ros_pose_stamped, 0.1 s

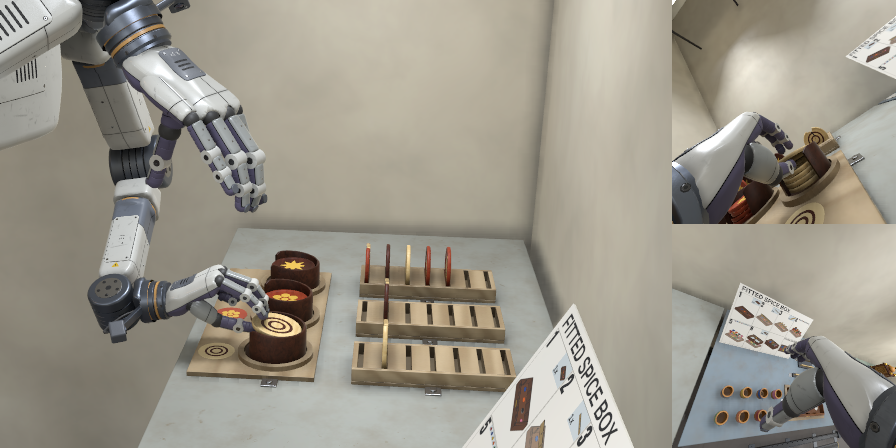R 587 -215 1217, 0 0 -100, 100 0 0, 96, tips 15 -12 123, 21 106 124, 4 106 125, -13 107 122, -28 104 102. L 406 191 867, 80 34 -50, -47 -17 -87, 15, tips 15 -32 125, 23 -62 126, 6 -62 126, -10 -40 61, -22 -40 56. Base. Camera 1105 -1005 1511, -40 85 -33, 90 44 2
right_pose: {position: {x: 0.5866, y: -0.2152, z: 1.2167}, orientation: {x: -0.707, y: -0.707, z: 0.000, w: 0.000}}
right_gripper: {position: 0.0960}
right_thumb: {thumb_x: 0.0150, thumb_y: -0.0120, thumb_z: 0.1231}
right_index: {index_x: 0.0211, index_y: 0.1056, index_z: 0.1242}
right_middle: {middle_x: 0.0040, middle_y: 0.1063, middle_z: 0.1253}
right_ring: {ring_x: -0.0125, ring_y: 0.1067, ring_z: 0.1216}
right_little: {little_x: -0.0281, little_y: 0.1044, little_z: 0.1022}
left_pose: {position: {x: 0.4063, y: 0.1908, z: 0.8666}, orientation: {x: -0.714, y: 0.487, z: -0.273, w: 0.422}}
left_gripper: {position: 0.0152}
left_thumb: {thumb_x: 0.0151, thumb_y: -0.0317, thumb_z: 0.1246}
left_index: {index_x: 0.0235, index_y: -0.0617, index_z: 0.1256}
left_middle: {middle_x: 0.0065, middle_y: -0.0621, middle_z: 0.1255}
left_ring: {ring_x: -0.0097, ring_y: -0.0404, ring_z: 0.0612}
left_little: {little_x: -0.0216, little_y: -0.0397, little_z: 0.0559}
base: {forward: 0.0000, left: 0.0000, turn_left: 0.000}

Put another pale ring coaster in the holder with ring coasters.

right_pose: {position: {x: 0.5866, y: -0.2152, z: 1.2165}, orientation: {x: -0.707, y: -0.707, z: 0.000, w: 0.000}}
left_pose: {position: {x: 0.3923, y: 0.1859, z: 0.8725}, orientation: {x: -0.717, y: 0.490, z: -0.268, w: 0.417}}
left_gripper: {position: 0.0166}
left_thumb: {thumb_x: 0.0153, thumb_y: -0.0302, thumb_z: 0.1249}
left_index: {index_x: 0.0235, index_y: -0.0618, index_z: 0.1256}
left_middle: {middle_x: 0.0064, middle_y: -0.0626, middle_z: 0.1256}
left_ring: {ring_x: -0.0097, ring_y: -0.0403, ring_z: 0.0632}
left_little: {little_x: -0.0214, little_y: -0.0397, little_z: 0.0573}
